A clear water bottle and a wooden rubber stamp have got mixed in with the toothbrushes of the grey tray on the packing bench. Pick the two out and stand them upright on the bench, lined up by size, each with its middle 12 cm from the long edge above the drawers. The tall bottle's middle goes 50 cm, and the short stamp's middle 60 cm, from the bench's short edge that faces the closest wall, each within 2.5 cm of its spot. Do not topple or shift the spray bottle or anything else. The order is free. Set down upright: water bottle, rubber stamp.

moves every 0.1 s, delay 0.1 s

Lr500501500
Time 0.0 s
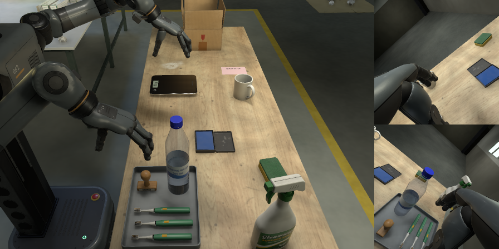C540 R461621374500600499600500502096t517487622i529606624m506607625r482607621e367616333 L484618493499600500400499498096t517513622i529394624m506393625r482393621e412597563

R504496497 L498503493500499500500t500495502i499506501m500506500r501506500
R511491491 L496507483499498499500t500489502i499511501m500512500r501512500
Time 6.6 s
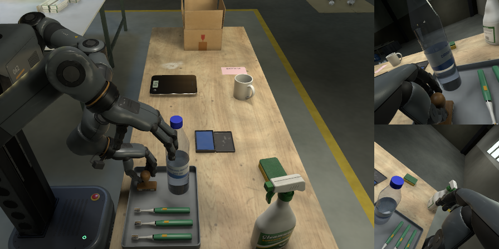C540 R476609362500600499600500501096t517487622i529606623m506607625r482607621e377604335 L466672396528595486416517449024t517476623i525433624m506437625r486439621e419611476

L500485501t501494500e501482500
L501479505t501495499e504477504
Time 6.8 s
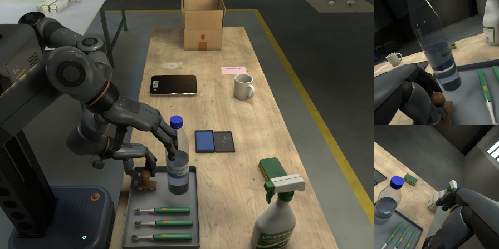C540 R476609362500600499600500501096t517487622i529606623m506607625r482607621e377604335 L466671396528595486416517449023t516474624i525434625m506436625r486441621e419610476

L503477510
L505482519
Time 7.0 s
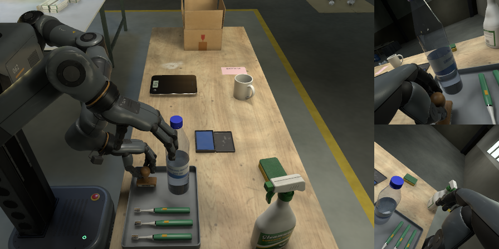C540 R476608362500600499600500501096t517487622i529606623m506607625r482607621e377603335 L466667396528595486416518449023t516474624i525434625m506436625r486441621e419605476

L508487527
L510494537
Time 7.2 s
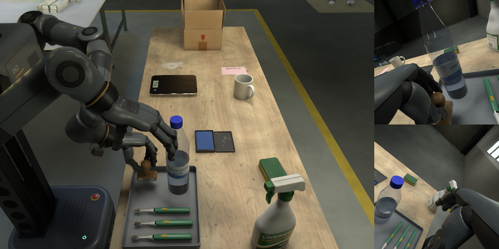C540 R476609362500600499600500501096t517487622i529606623m506607625r482607621e377604335 L467663400528595486416518449023t516474624i525434625m506436625r486441621e422602480

L512498544
L513500547
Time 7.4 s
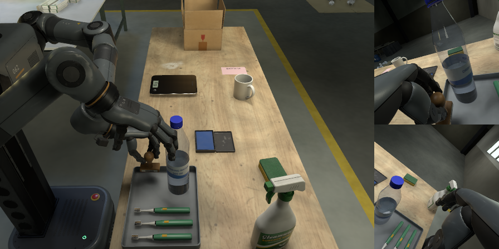C540 R476609362500600499600500501096t517487622i529606623m506607625r482607621e377604335 L469661408528595486416518449023t516474624i525434625m506436625r486441621e425599488

L513502548
L511506549
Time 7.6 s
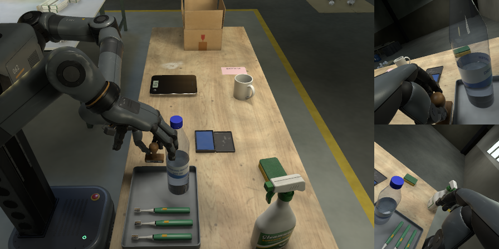C540 R476609362500600499600500501096t517487622i529606623m506607625r482607621e377604335 L472661418528595486416518449023t516474624i525434625m506436625r486441621e428598497

L509510549e504500546
L506513549e501502546
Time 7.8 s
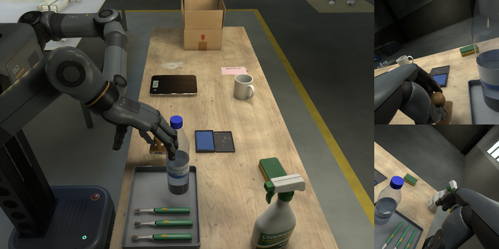C540 R476609362500600499600500501096t517487622i529606623m506607625r482607621e377604335 L475662428528595486416518449023t516474624i525434625m506436625r486441621e430597507

L503514550e498500544
L499512550e495497544
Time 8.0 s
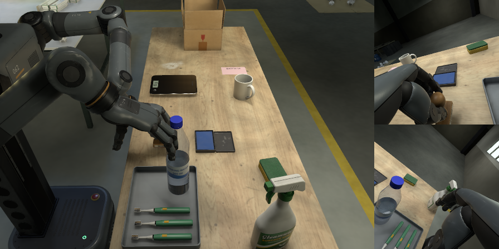C540 R476609362500600499600500501096t517487622i529606623m506607625r482607621e377604335 L476665439528595486415518449023t516474624i525434625m506436625r486441621e430597517

L497509550e492497545
L497506549
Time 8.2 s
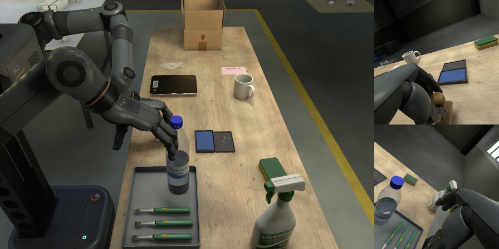C540 R476609362500600499600500501096t517487622i529606623m506607625r482607621e377604335 L476668450528595486416517449023t516474624i525434625m506436625r486441621e429597527

L497505549
L497504547
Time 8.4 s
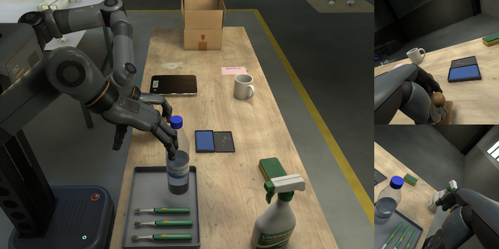C540 R476609362500600499600500501096t517487622i529606623m506607625r482607621e377604335 L475669461528595486416518449023t516474624i525434625m506436625r486441621e427596536

L497504544
L497503536
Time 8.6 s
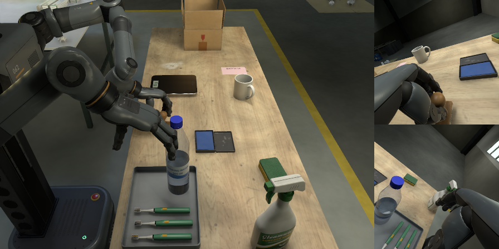C540 R476609362500600499600500501096t517487622i529606623m506607625r482607621e377604335 L475670471528595486416518449023t516474624i525434625m506436625r486441621e423595545

L498503527501500501500
L499502516
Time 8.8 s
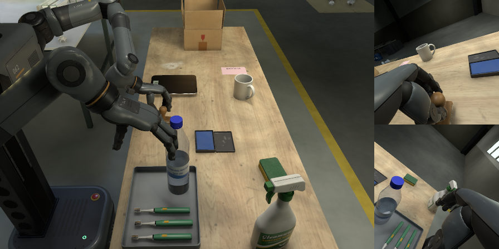C540 R476608362500600499600500501096t517487622i529606623m506607625r482607621e377604335 L474671479528595486416518449023t516474624i525434625m506436625r486441621e419593552

L500501508
L500502503
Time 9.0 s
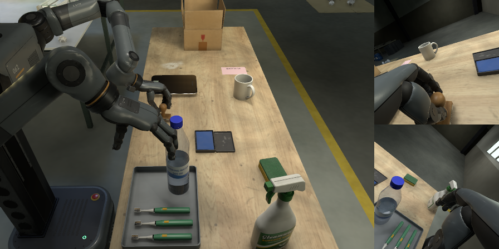C540 R476608362500600499600500501096t517487622i529606623m506607625r482607621e377604335 L474672483527595487415517450023t516474624i525434625m506436625r486441621e418593555

R500500500 L500504501
L500505500
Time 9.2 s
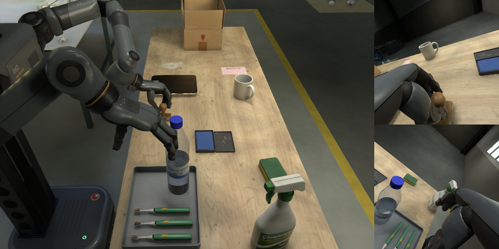C540 R476609362500600499600500501096t517487622i529606623m506607625r482607621e377604335 L474672484527595487415517450023t516474624i525434625m506436625r486441621e417593555

L500504500
L500502500
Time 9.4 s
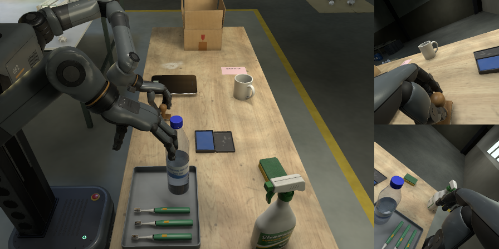C540 R476609362500600499600500501096t517487622i529606623m506607625r482607621e377604335 L474673484527595487415517450023t516474624i525434625m506436625r486441621e417594555

hold
hold
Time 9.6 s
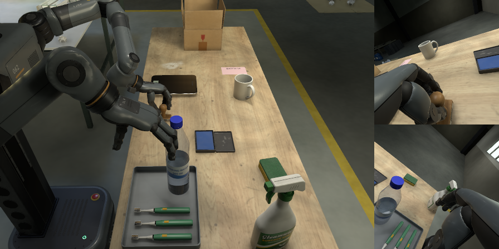C540 R476609362500600499600500501096t517487622i529606623m506607625r482607621e377604335 L474674484527595487415517450022t516474623i525434625m506436624r486441621e418594555

R502500505t500502501i500498501m500497500r500497500 L500501500t501497500i500503499
R505499511t500508502i499492501m500492500r501492500 Lt500499500i500501500m500501500
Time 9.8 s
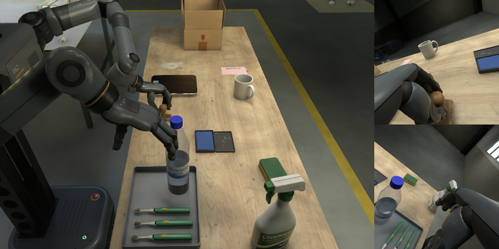C540 R476609362500600499600500501096t517487622i529606624m506607625r482607621e377604335 L474674484527595487415517450022t516473623i525434625m506436624r486441621e418594555

R508499515t500511501i499489501m500488500r501488500 L500501500t500501500i500499500m500499500r500499500
R509499518501500500500t500511501i499489500m500488500r501489500 Lt500502500i500498500m500498500r500498500
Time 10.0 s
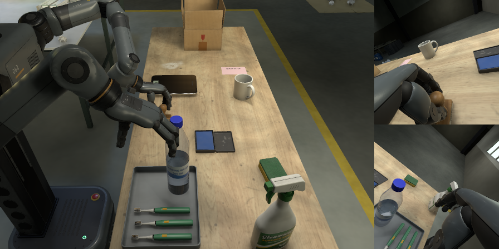C540 R477608365500600499600500502092t517492623i528600625m506601625r483601621e378604335 L474674484527595487415517450022t517474624i525434625m506437625r486441621e418594555

R510499521t500512500i499489500m500488500r501488500 Lt500502500i500498500m500497500r500497500
R511499523t500512500i499488500m500488500r501488500 L500498500t500503500i500497500m500497500r500497500
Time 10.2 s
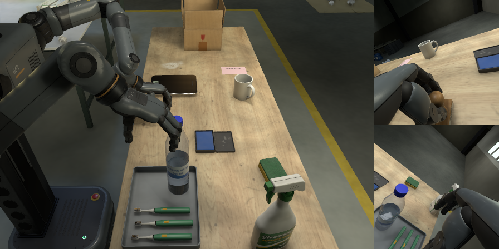C540 R479608369500600500600500502077t517500624i528593625m506593625r483593621e382604336 L474674484527595487415517450025t516475624i525433625m506435624r486440621e418594555

R513498525t500511500i499488500m500488500r501488500 L500487500t500506500i501494500m500493500r499492500
R513499526i500495500m500493500r501494500 L500475502499500499500t500510500i501489500m500488500r499489500
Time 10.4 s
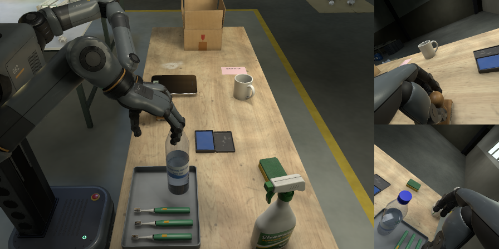C540 R482608374500600500600500502061t517507624i527585625m506586625r484585621e386605338 L474673484527595487415517450028t516477624i525431625m506433625r486438621e418594555

R512499526t500508500i500496500m500498500r500495500 L499467512t500514500i501486500m500484500r498483500
R511499524t500499500m500498500r500498500 L499464524t500517500i502484500m500483500r498480500
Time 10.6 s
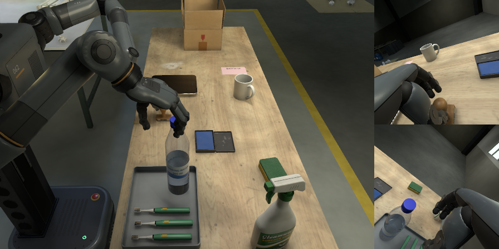C540 R485608380500600500600500502053t517512624i527581625m506581625r484581621e391605340 L474667485528595486415518450042t516483624i526424625m506425625r485430621e416591556

R510499522t500503500i500497500m500497500r500497500 L498469537t500517500i501485500m500484500r499484501
R509500521t500509499i500494499m500496499 L499476546t500510500m500489500r499486500
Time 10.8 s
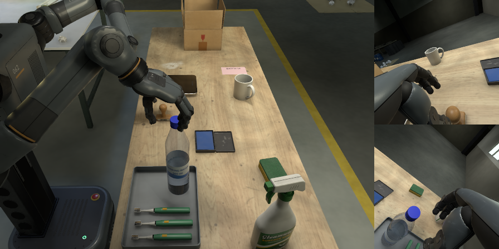C540 R487607385500600500600500502050t517513624i527579625m506580625r485579621e396606343 L474659491528595486416518449063t516493624i527414625m506414625r484417621e411587561

R509501518501500500500t501522496i499488498m500494498 L499482547
R508502516t499500500i500499500m500499500 L499485544
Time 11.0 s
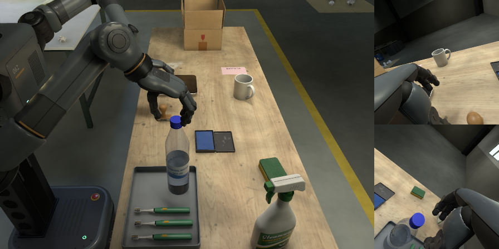C540 R489608390500600500600500502041t517519623i526576624m506578624r485578621e399606345 L473655501528595486416518449077t516500624i528407625m506407625r483409622e403584569

R506505512t500493501i500504501 L499487538
R504507509 L500488532
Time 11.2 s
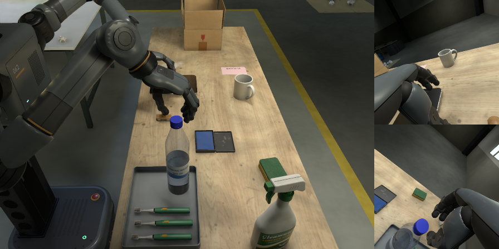C540 R491608393500600500600500502034t517524623i526573624m506576624r485578621e402607347 L473652511528595486416518449078t516501624i528407625m506406625r483407621e394583574

R502508505 L500490526
R501509501 L500493520500499500500
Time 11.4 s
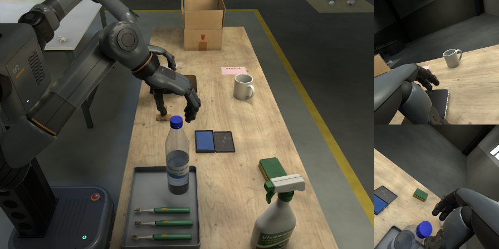C540 R492610395500600501600500502043t517517624i526577625m506577624r485578621e403608348 L473649517528595486415517449078t516501624i528407625m506406625r483407621e387582578

L500496511
R500502499 L500499503
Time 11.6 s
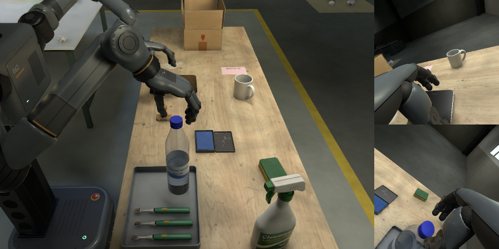C540 R492612395500600501600500502044t517516624i526577625m506577624r485578621e403608348 L473648521528595486416518449078t516501624i528407625m506406625r483407621e383582579

hold
hold
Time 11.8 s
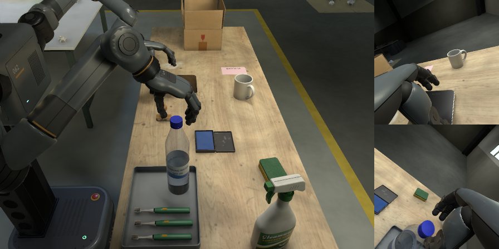C540 R492612395500600501600500502044t517516624i526577625m506577624r485578621e403609348 L473648521528595486416517449078t516501624i528407625m506406625r483407621e382582580

hold
R499502501
R499504502
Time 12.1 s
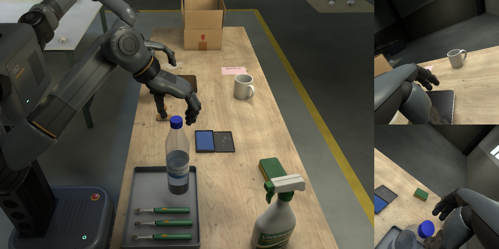C540 R492612395500600501600500502044t517516624i526577625m506577624r485578621e403609348 L473648521528595486416517449078t516501624i528407625m506406625r483407621e382582580

R499505502
R499505502499500500500
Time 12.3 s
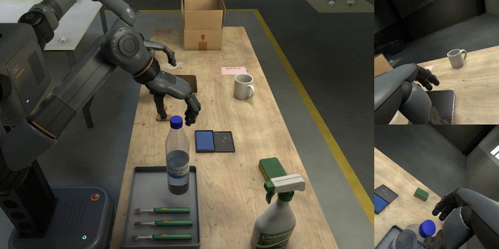C540 R492613395500600501600500502044t517516624i526577625m506577624r485578621e403609347 L473648521528595486416517449078t516501624i528407625m506406625r483407621e382582580

R499505501
R500505501
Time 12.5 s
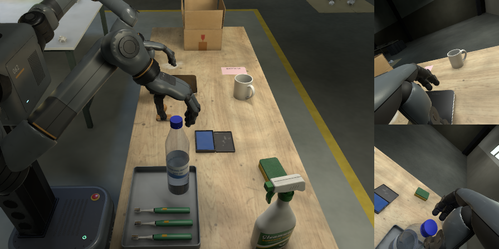C540 R492614395500600500600500502044t517516624i526577625m506577624r485578621e402609347 L473648521528595486416517449078t516501624i528407625m506406625r483407621e382582580

R500506500
R500506500
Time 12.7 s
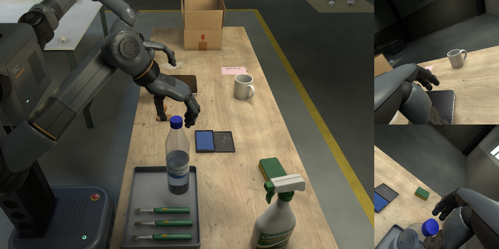C540 R491615396500600500600500502044t517516624i526577625m506577624r485578621e402610347 L473648521528595486416517449078t516501624i528407625m506406625r483407621e382582580

R500506500
R500505500
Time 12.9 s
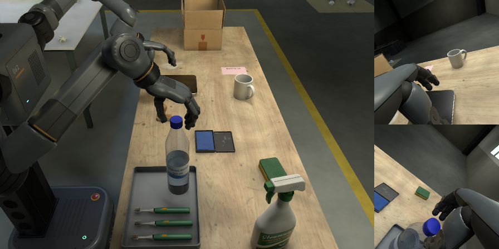C540 R492616396500600500600500502044t517516624i526577625m506577624r485578621e402610347 L473648521528595486416517449078t516501624i528407625m506406625r483407621e382582580

hold
hold
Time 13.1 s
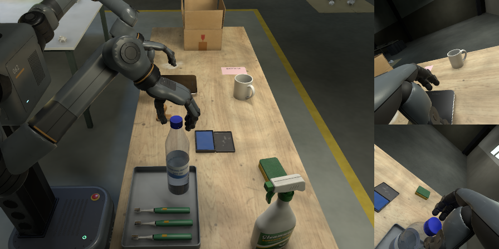C540 R492617396500600500600500502044t517516624i526577625m506577624r485578621e402611347 L473648521528595486416517449078t516501624i528407625m506406625r483407621e382582580

R500500500t500502500i500499500m500499500r500499500
R500501500t500506500i500495500m500495500r500495500
hold
